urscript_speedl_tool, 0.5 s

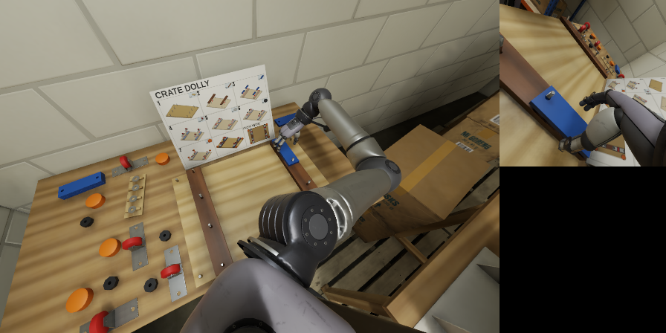R 147 525 437, 0 100 0, -92 0 -38, 65, tips 13 0 105, 20 77 105, 5 78 105, -9 34 56. Base. Head -54 57. Camera 594, 0 84 54, 100 0 0

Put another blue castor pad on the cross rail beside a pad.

speedl(in_tool([-0.123, -0.080, -0.027, -0.01, 0.00, 1.00]), a=5)
rq_move(50)
set_thumb([0.000, 0.000, 0.000])
set_index([0.000, 0.000, 0.000])
set_middle([0.000, 0.000, 0.000])
set_ring([0.000, 0.000, 0.000])
set_base([0.000, 0.000, 0.000])
set_head([0.00, 0.00])
